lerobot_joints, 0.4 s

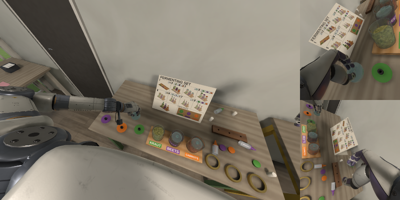R joints 62 94 -54 100 119 -71 -46, 440 -460 427, 0 0 -100, 64 77 0, 44, tips 15 17 124, 24 76 125, 6 77 125, -10 40 66, -21 39 60. L joints 47 74 -89 119 31 -21 28, 417 247 141, 12 -2 -99, -70 70 -10, 14, tips 15 -32 124, 24 -60 125, 6 -61 125, -10 -43 55, -22 -42 50. Torso joints 914. Base. Head 20 52. Camera 120 26 768, 57 21 -79, 35 -94 0
{"right_j1.pos": 62.4, "right_j2.pos": 94.2, "right_j3.pos": -54.3, "right_j4.pos": 99.8, "right_j5.pos": 119.2, "right_j6.pos": -71.1, "right_j7.pos": -46.2, "right_grip.pos": 46, "right_thumb_x.pos": 15.0, "right_thumb_y.pos": 17.1, "right_thumb_z.pos": 124.2, "right_index_x.pos": 23.6, "right_index_y.pos": 76.4, "right_index_z.pos": 125.3, "right_middle_x.pos": 6.0, "right_middle_y.pos": 76.7, "right_middle_z.pos": 125.3, "right_ring_x.pos": -9.6, "right_ring_y.pos": 39.9, "right_ring_z.pos": 66.4, "right_little_x.pos": -21.3, "right_little_y.pos": 38.8, "right_little_z.pos": 59.5, "left_j1.pos": 46.7, "left_j2.pos": 74.1, "left_j3.pos": -89.2, "left_j4.pos": 118.9, "left_j5.pos": 31.2, "left_j6.pos": -21.2, "left_j7.pos": 27.9, "left_grip.pos": 14, "left_thumb_x.pos": 14.6, "left_thumb_y.pos": -31.7, "left_thumb_z.pos": 124.5, "left_index_x.pos": 23.7, "left_index_y.pos": -59.6, "left_index_z.pos": 125.4, "left_middle_x.pos": 6.0, "left_middle_y.pos": -61.0, "left_middle_z.pos": 124.7, "left_ring_x.pos": -10.1, "left_ring_y.pos": -43.2, "left_ring_z.pos": 55.5, "left_little_x.pos": -22.1, "left_little_y.pos": -41.8, "left_little_z.pos": 50.5, "t1.pos": 913.5, "forward.pos": 0.0, "left.pos": 0.0, "turn_left.pos": 0.0, "pan.pos": 20.3, "tilt.pos": 52.3}

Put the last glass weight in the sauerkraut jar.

{"right_j1.pos": 62.4, "right_j2.pos": 94.2, "right_j3.pos": -54.5, "right_j4.pos": 99.8, "right_j5.pos": 119.3, "right_j6.pos": -70.9, "right_j7.pos": -46.4, "right_grip.pos": 46, "right_thumb_x.pos": 15.2, "right_thumb_y.pos": 17.0, "right_thumb_z.pos": 124.2, "right_index_x.pos": 23.6, "right_index_y.pos": 76.5, "right_index_z.pos": 125.3, "right_middle_x.pos": 6.0, "right_middle_y.pos": 76.7, "right_middle_z.pos": 125.4, "right_ring_x.pos": -9.6, "right_ring_y.pos": 39.9, "right_ring_z.pos": 66.5, "right_little_x.pos": -21.1, "right_little_y.pos": 38.8, "right_little_z.pos": 59.6, "left_j1.pos": 55.9, "left_j2.pos": 65.3, "left_j3.pos": -94.3, "left_j4.pos": 126.9, "left_j5.pos": 38.7, "left_j6.pos": -30.4, "left_j7.pos": 18.6, "left_grip.pos": 0, "left_thumb_x.pos": 16.6, "left_thumb_y.pos": -48.0, "left_thumb_z.pos": 119.0, "left_index_x.pos": 22.2, "left_index_y.pos": -52.4, "left_index_z.pos": 123.5, "left_middle_x.pos": 5.5, "left_middle_y.pos": -55.4, "left_middle_z.pos": 122.8, "left_ring_x.pos": -10.2, "left_ring_y.pos": -43.4, "left_ring_z.pos": 55.4, "left_little_x.pos": -21.7, "left_little_y.pos": -41.8, "left_little_z.pos": 50.4, "t1.pos": 914.4, "forward.pos": 0.0, "left.pos": 0.1, "turn_left.pos": 0.0, "pan.pos": 20.3, "tilt.pos": 52.3}
